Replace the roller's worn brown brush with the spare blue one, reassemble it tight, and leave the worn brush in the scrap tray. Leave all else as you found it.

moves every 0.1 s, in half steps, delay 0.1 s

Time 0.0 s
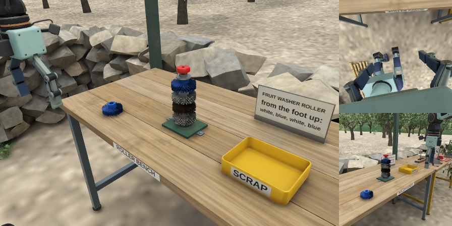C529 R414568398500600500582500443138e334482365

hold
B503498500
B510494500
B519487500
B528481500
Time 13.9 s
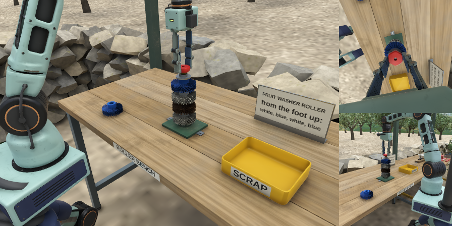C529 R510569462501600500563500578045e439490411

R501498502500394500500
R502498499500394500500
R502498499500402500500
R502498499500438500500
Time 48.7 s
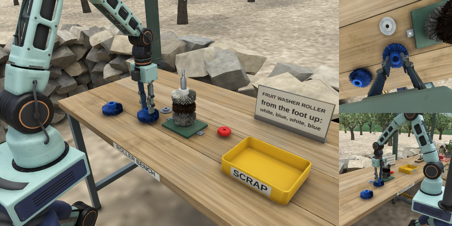C529 R473619479500600500568500427032e430492427

R502504499
R500504500500500500522
hold
hold
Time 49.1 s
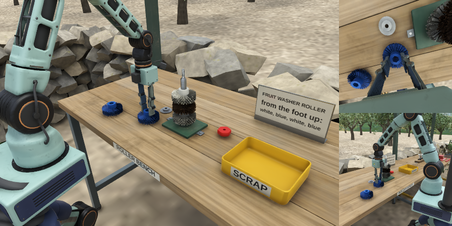C529 R474620479500600500568500427040e431492428

hold
hold
hold
R500482500
R500460500
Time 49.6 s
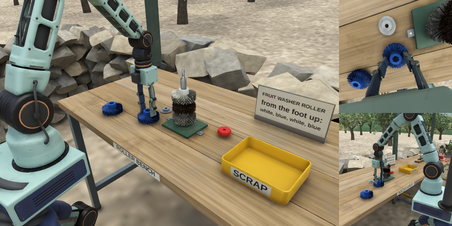C529 R473620479500600500568500427054e431492428

R500430500
R501408502
R500398500
R500398500
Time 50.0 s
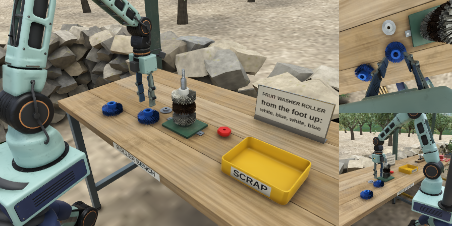C529 R474606479500600500568500427054e426489422

R500398500
R502396499
R509398496
R523402491
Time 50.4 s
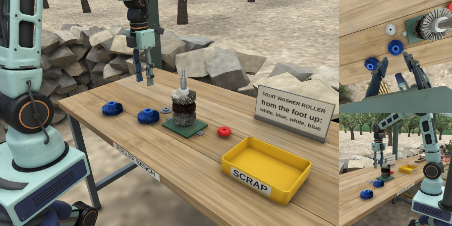C529 R474584479501600501568500427054e420485415

R542412483
R557426474
R574448467
R588468462
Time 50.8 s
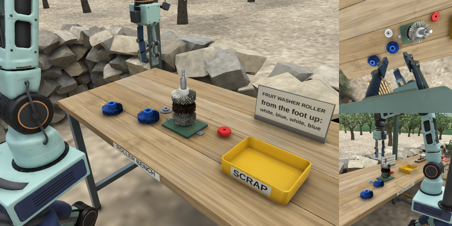C529 R481564475500600500568500427054e421485412

R596486459
R593500458
R585520461
R571542469
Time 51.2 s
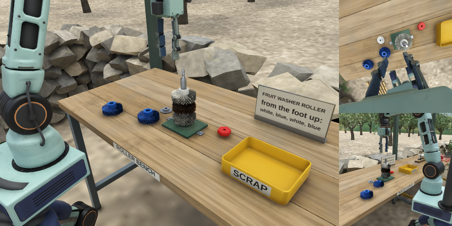C529 R501560467500600500568500427054e429488415

R542570483
R513594494
R500598500
R498590501e515508504
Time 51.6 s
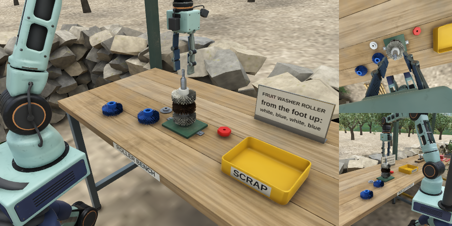C529 R510574462500600500568500427054e436490418

R498568501
R499544498
R498522501
hold
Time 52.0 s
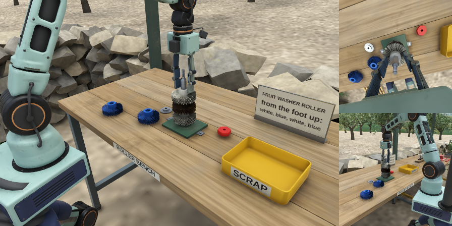C529 R510589462500600500568500427054e439492419

hold
R499500498500500500467
hold
R500500500
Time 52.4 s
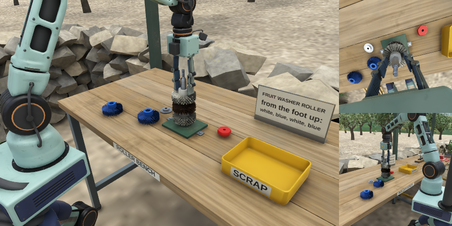C529 R510590462500600500568500427052e439492419

hold
hold
hold
hold
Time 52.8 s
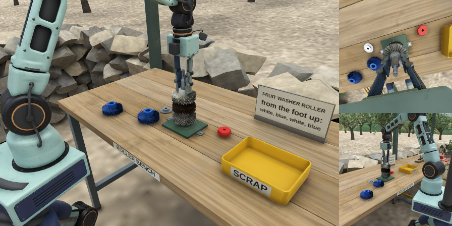C529 R510590462500600500568500427032e439492419

hold
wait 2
R500486500
R500470500
R500446500
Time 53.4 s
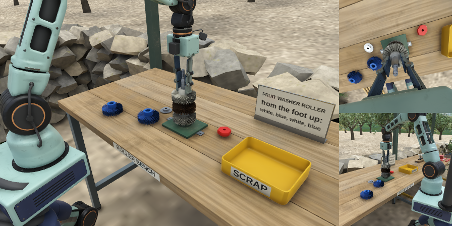C529 R510589462500600500568500427032e439492419

R502426499
R500414500
R500414500
R501412502
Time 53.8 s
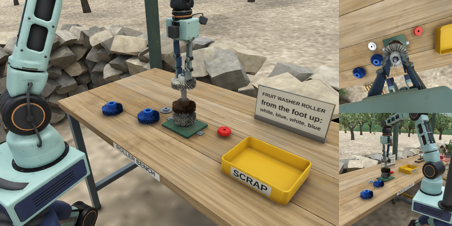C529 R510575462500600500568500427032e436490417

R502416496
R514432471
R527450441
R540474418
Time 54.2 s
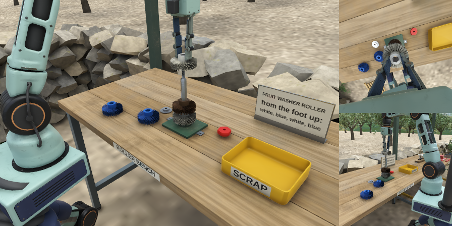C529 R511557460500600500568499427032e435490416

R544496410
R546518409
R542534414
R536556423
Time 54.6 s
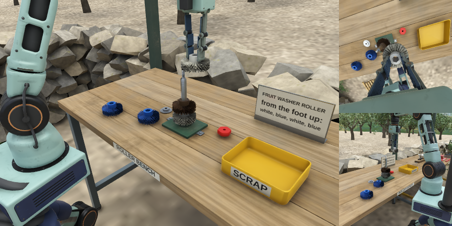C529 R520555441500600500568500427032e438490411

R529574438
R518590460
R511598477
R504602492
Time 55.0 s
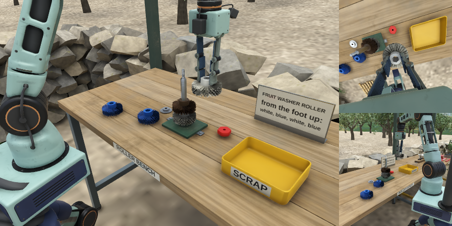C529 R526571427500600500568500427032e441491408

R502604499
R500604500
R498606501
R500604500
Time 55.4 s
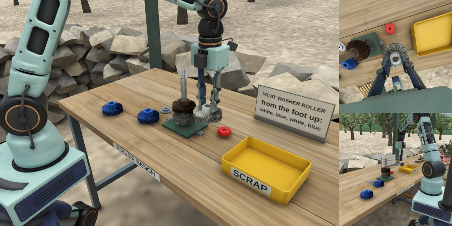C529 R527593426500600500568500427032e446493410

R500598500
R500582500
R500560500
R498532501
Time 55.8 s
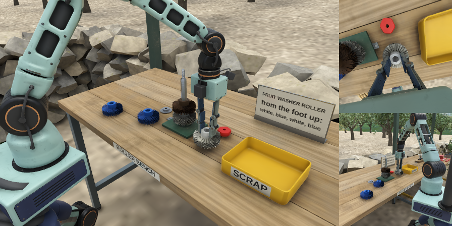C529 R527615426500600500568500427032e454498413

R498514501
hold
R500502500500500500522
hold
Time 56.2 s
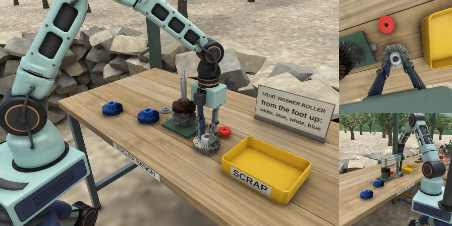C529 R527620426500600500568500427032e455500413

hold
hold
hold
hold
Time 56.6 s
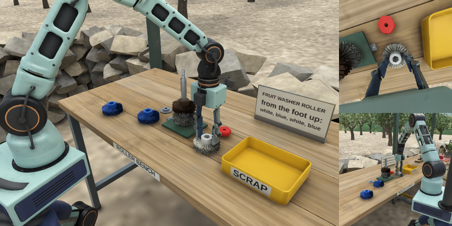C529 R527620426500600500568500427054e455500413

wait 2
R500484500
R500462500
R500432500
R500410500
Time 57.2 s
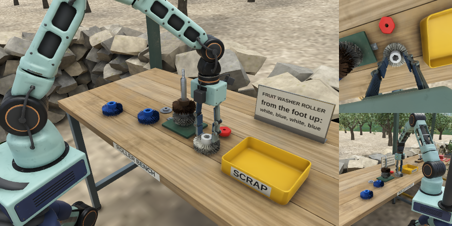C529 R527616426500600500568500427054e454499413

R500400500
R502396499
R499400498
R498400501
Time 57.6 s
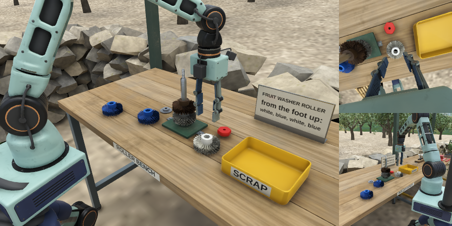C529 R527595426501600500568500427054e446493410

R497400510
R492404520
R482412537
R473426556
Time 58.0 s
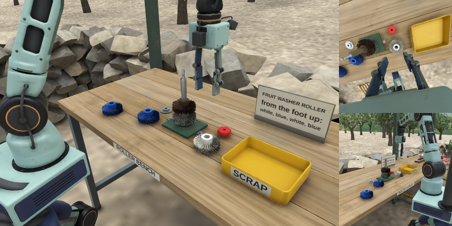C529 R526573428501600500568499427054e441490409

R466444573
R460464585
R458484589
R457496592
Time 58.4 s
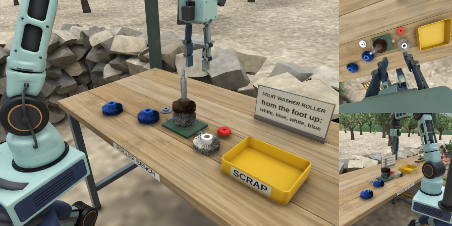C529 R519560443500600500568499427054e437489411

R462518581
R467542568
R482572537
R495594513
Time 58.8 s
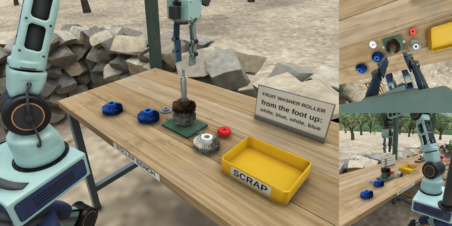C529 R511564460500600499568499427054e435490416

R500604500
R499606498
R500598500
R500586500
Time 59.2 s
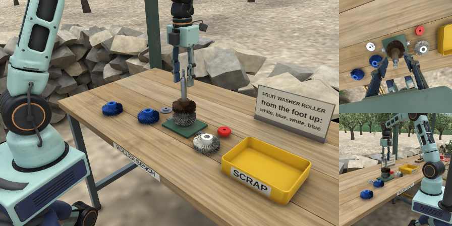C529 R510585462500600500568500427054e438492419

R500564500
R500544500
R500522500
hold
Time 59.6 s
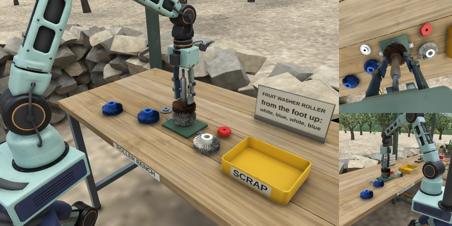C529 R510600462500600500568500427054e441494421

hold
R502500499500500500467
hold
R500500500
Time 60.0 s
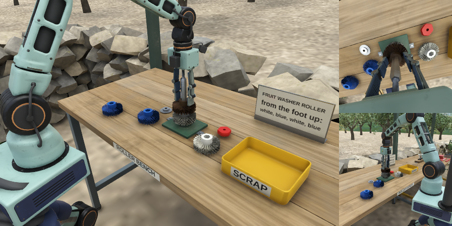C529 R510601462500600500568500427052e442494422

hold
hold
hold
hold
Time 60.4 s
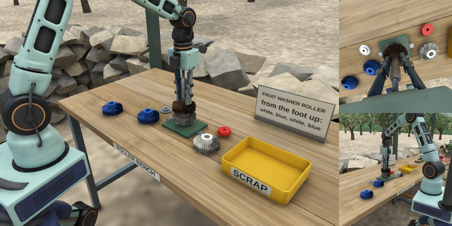C529 R510601462500600500568500427032e442494422

hold
R500478500
R500452500
R500420500
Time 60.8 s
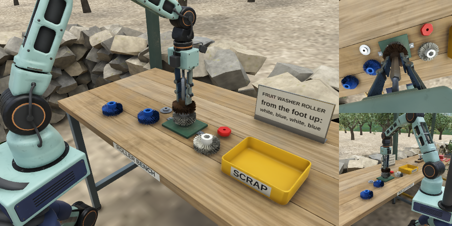C529 R510600462500600500568500427032e441494421

R500400500
R500386500
R500386500
R500388500
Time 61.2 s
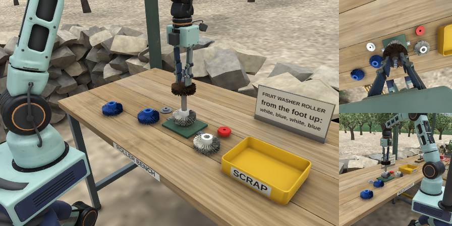C529 R510579462500600500568500427032e436491418

R504394495
R520416473
R540446449
R558482429
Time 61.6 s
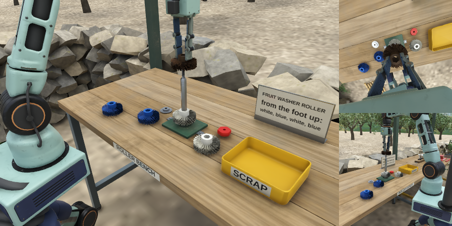C529 R512557460501600500568499427032e435490416

R565508422
R565522419
R565530419
R564536420
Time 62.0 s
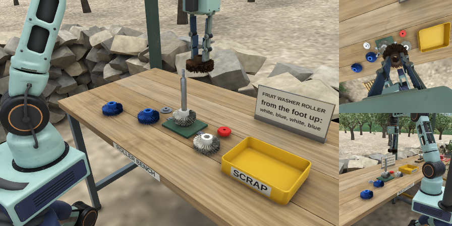C529 R525557444499600500568500427032e442492413

R560540423
R560544423
R562550424
R559552428
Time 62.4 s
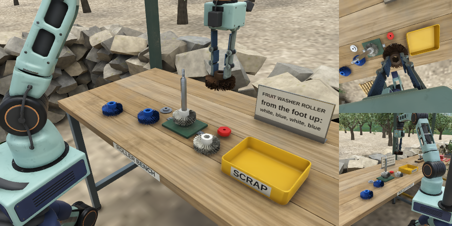C529 R538565426500600500568500427032e452497410

R559552428
R557552425
R557552425
R558554427
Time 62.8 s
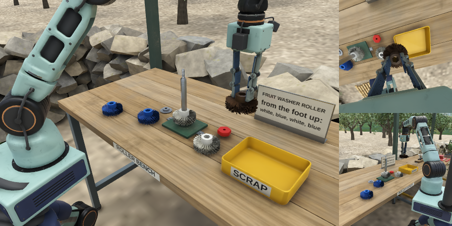C529 R550577410499600500568500427032e463504406

R556560431
R549572441
R540578452
R525568470
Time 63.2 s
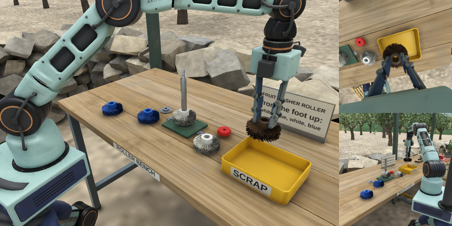C529 R562590395499600500568500427032e475515400

R511548487
R500524497
hold
hold
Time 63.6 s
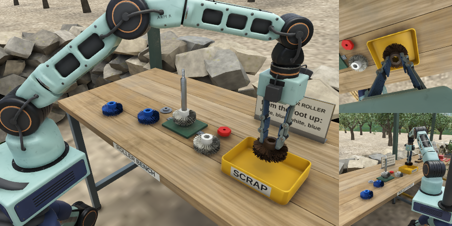C529 R565601391500600500568500427032e478520398

hold
hold
hold
R500512500
R500528500
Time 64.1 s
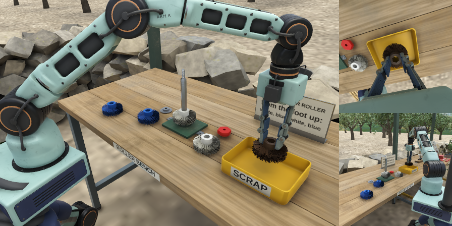C529 R565601391500600499568500427032e478520398

R500554500
R500568500502500499500
R500562500
R500544500
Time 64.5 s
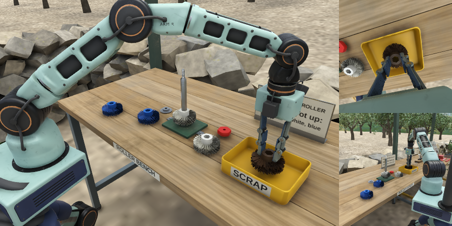C529 R565613391500600500568500427032e480522398

R501526502
R500514500500500500522
hold
hold
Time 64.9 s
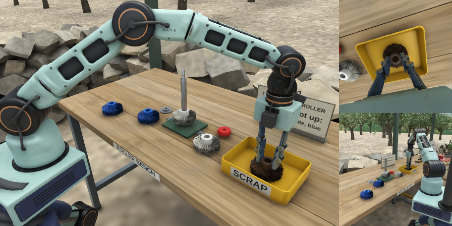C529 R565619391500600500568500427038e481524398

hold
hold
hold
R500478500500498500500
R500454500
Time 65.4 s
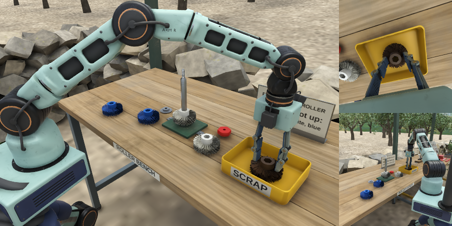C529 R565619391500600500568500427054e481524398

R498422504500496500500
R490402510500494500500
R472398522500492500500
R454410535500492500500
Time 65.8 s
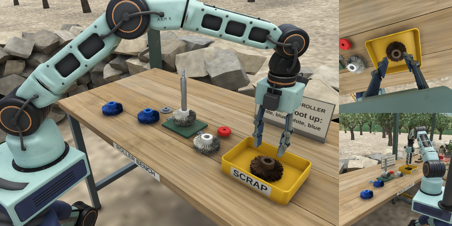C529 R564603392500600500571500429054e477519398

R439422548498494501500
R430432557498494501500
R427438559500494503500
R426438558501494502500
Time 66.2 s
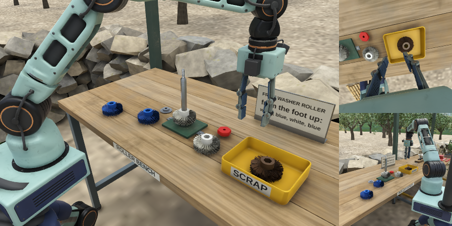C529 R552586402501600500574499433054e464505402

R426438558501494502500
R426440558500492503500
R424442562500492503500
R425446563501494502504
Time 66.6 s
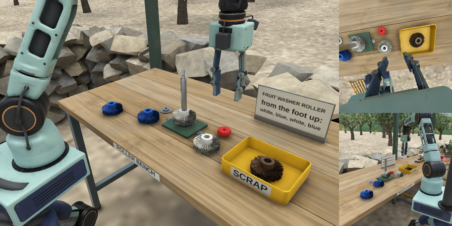C529 R536573415501600500577499437054e449494405

R420452564501494502500
R420462564500494503500
R415472567500494503500
R412480570501492502500
